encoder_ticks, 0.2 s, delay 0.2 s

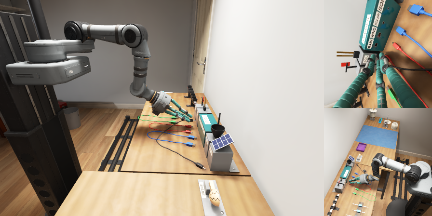R joints -54 69 85 103 6 -78 -131, 681 57 62, 84 2 -54, -24 -88 -42, 15. Torso joints 888. Base. Camera 578 -666 457, -4 90 -42, 100 5 -1
1433,2839,3014,3226,2118,1166,555,15,888,0,0,2048

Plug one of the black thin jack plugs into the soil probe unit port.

1372,2810,3007,3216,2212,1183,567,0,888,0,0,2048
